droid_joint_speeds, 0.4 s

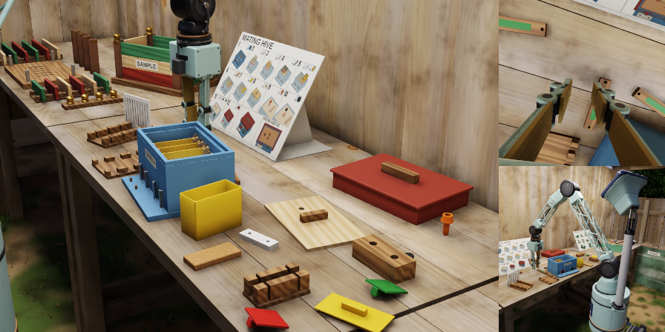R joints 21 31 112 0 37 4, 673 -250 65, 0 0 -100, -43 -90 0, 38. Torso joints 46. Base. Camera -807 -1092 634, 84 39 -37, 42 -91 0

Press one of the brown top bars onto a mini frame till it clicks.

[0.03, -0.03, 0.06, 0.00, -0.03, 0.06, 0.82, 0.000, 0.000, 0.000, 0.000]
